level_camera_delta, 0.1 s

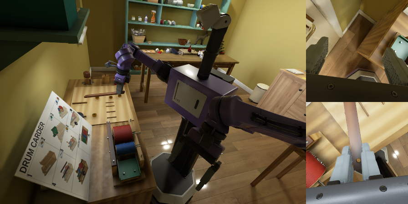R -135 472 736, -15 99 9, 15 -6 99, 19. L 147 403 236, -37 87 -33, -67 0 74, 94. Base. Camera 698, 7 58 81, 99 -13 0

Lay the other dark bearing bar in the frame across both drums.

R515498493496478494492 L500500500 B500500500
